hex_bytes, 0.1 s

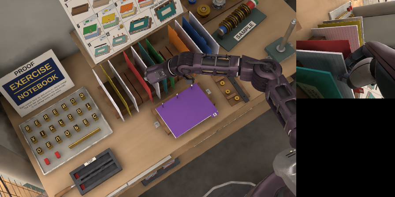R -100 1265 615, -33 79 51, -84 0 -54, 0, tips 13 33 103, 19 44 104, 5 44 105, -8 34 50, -18 33 45. Base. Camera 1413, -8 92 38, 100 9 0

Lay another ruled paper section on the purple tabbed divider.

7F48007F0800800800FFF800800800800800800800800800800800800800800800800800800
